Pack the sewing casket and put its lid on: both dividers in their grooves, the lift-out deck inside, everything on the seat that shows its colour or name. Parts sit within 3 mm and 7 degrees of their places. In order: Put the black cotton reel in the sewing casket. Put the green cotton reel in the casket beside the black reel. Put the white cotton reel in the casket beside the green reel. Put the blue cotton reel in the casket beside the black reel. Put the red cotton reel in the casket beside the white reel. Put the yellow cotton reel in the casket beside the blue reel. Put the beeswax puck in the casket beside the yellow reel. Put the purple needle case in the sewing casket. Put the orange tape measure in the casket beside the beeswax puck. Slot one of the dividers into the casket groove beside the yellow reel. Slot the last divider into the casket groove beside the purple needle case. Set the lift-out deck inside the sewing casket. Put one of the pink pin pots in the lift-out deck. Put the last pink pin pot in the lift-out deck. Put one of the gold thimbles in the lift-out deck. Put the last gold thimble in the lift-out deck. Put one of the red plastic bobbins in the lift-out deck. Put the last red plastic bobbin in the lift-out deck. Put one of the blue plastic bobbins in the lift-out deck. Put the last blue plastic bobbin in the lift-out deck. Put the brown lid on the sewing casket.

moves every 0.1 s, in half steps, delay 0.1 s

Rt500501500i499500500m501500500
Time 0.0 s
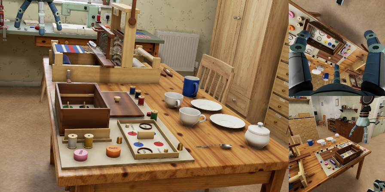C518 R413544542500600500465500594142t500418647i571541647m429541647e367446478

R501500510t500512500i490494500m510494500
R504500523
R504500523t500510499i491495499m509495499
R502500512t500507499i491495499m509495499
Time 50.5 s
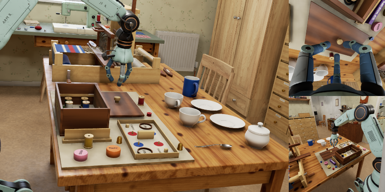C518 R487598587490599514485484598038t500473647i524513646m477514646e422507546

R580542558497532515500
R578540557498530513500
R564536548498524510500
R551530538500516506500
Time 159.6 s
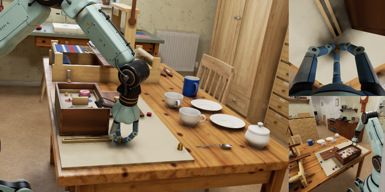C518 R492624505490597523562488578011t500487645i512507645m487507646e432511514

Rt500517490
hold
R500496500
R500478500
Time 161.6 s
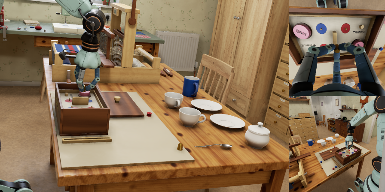C518 R449596551488599511518492598011t500487645i512507645m487507645e385487530

R433518573498482501500
R443520562498484501500
R455522549501490502500
R472522529
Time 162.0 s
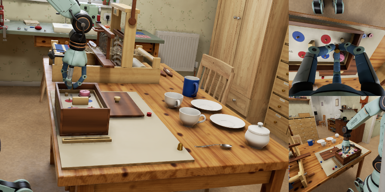C518 R437601564488599508506493600011t500487645i512507645m488507645e382486529

R485520516
R494514508
R498508504
hold
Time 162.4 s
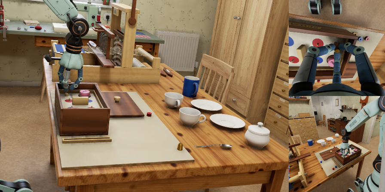C518 R435604566487599508507492599011t500487645i512507645m488507645e384486529

R500500500500498500500
hold
hold
R499502498500500497500
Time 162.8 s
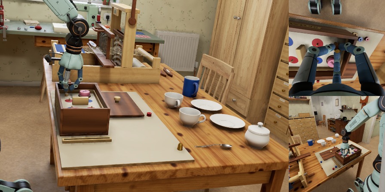C518 R435604566487599508506492600011t500487645i512507645m488507645e384486529

R497506497502500493500
R495508497502500493500
R499510498
R500510500499500498500i477489485m524487483
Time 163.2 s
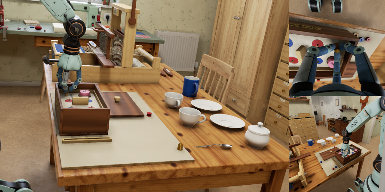C518 R434605566491599509505491599011t500487645i512507645m488507645e383486529

R500512500
R500512500
R500510500
R500508500
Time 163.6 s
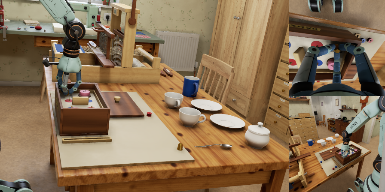C518 R434608566491599509505492600011t500487645i512507645m487507645e384486529

hold
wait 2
Rt500509496i488494494m513493493
R503500500500500503500t500501500i499500500m501500500
R506500500500500506500t500498500i502501500m498501500
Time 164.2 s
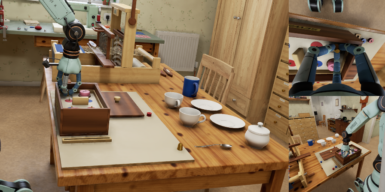C518 R434608566490599509505492600013t500486646i512507646m487507646e385487530

R506500500500500506500t500496500i503502500m497502500
Rt500494500i504503500m495503500
R502500499t500494500i505503500
hold
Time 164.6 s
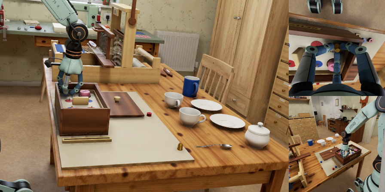C518 R435608566488599508506492600024t500480646i517510646m482510646e386487531

Rt500498500
Ri501500501
Rt500499501
hold
R500494500
R500486500
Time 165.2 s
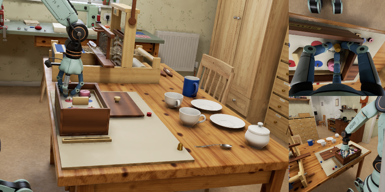C518 R435608566488599508506492600029t500477647i520511647m481511646e386487530

R500472500
R503458500
R510442494
R524432485t500502499i498499499m501500500
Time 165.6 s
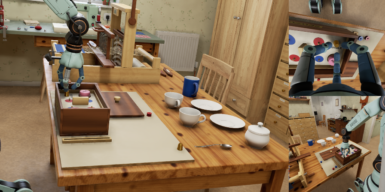C518 R436599565488599509506492600029t500477647i520511647m481511646e381486528

R550440473496498498500t500501500i499500500
R574458461493496498500
R587482455493494498500
R592500451493494495500
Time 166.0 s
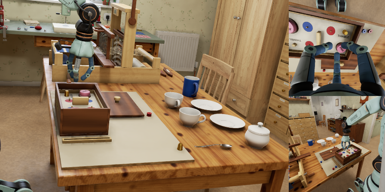C518 R450589558489599505503495600027t500478647i519511647m482511646e384486529

R592514451492494494500
R592524451492492494500
R592528451490492495500
R592528451490492495500
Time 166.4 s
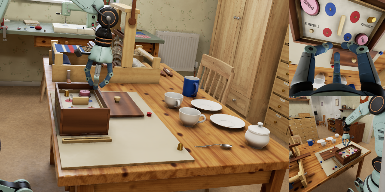C518 R470593546492600499498501600027t500478647i519511647m482511646e399491532

R590528452491492492500
R590530452491492492500
R590530452489492493500
R592528451489492493500
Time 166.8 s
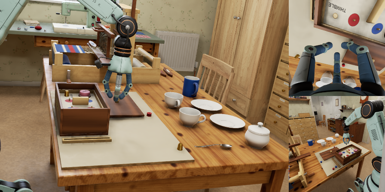C518 R489599536496600492492507599027t500478647i519511647m482511646e414498532

R592528451490492495500
R592530451490492495500
R592530453492492494500
R592530453491492492500
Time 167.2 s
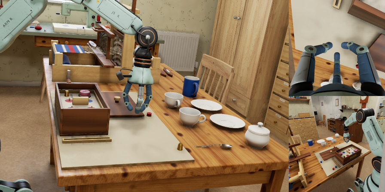C518 R509605525499599486486514598027t500478647i519511647m482511646e429509530

R592530451489494493500
R592530451490494495500
R592528453493494495500
R589528453493494495500
